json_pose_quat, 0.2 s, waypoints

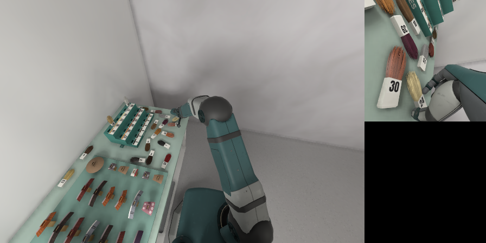R 632 366 15, 44 -19 -88, 41 91 0, 21, tips 15 22 124, 16 72 125, 6 43 73. Base. Head 13 50. Camera 15 191 715, 63 15 -77, 23 -97 0
{"arm": {"position": [0.632, 0.366, 0.015], "rotation": [0.242, 0.201, 0.948, -0.051], "gripper": 0.021, "thumb": [0.015, 0.022, 0.124], "index": [0.016, 0.072, 0.125], "middle": [0.006, 0.043, 0.073]}, "base": [0.000, 0.000, 0.000], "head": [0.233, 0.873]}

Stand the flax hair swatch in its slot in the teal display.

{"arm": {"position": [0.633, 0.367, 0.015], "rotation": [0.225, 0.219, 0.948, -0.049], "thumb": [0.015, 0.021, 0.124], "index": [0.015, 0.073, 0.125], "middle": [0.006, 0.043, 0.074]}}
